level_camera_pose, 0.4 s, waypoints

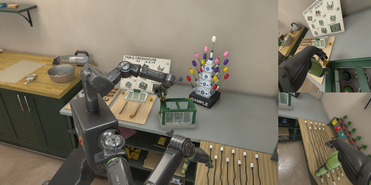R 233 811 682, 0 100 0, 89 0 45, 96, tips 15 -12 123, 21 106 124, 4 106 125, -13 107 122, -28 104 102. L 152 897 1372, 0 100 -1, 44 -1 -90, 28, tips 15 -25 124, 24 -68 125, 6 -69 125, -10 -40 66, -21 -39 60. Base. Camera 1065, -1 53 85, 100 1 0
R558703420500600500589500545096t500500500i500500500m500500500r500500500l500500500 L538724593500600499544499410028t500500500i500500500m500500500r500500500l500500500 B500500500

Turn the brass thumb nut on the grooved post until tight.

L538724593501600500577500436028t499500499
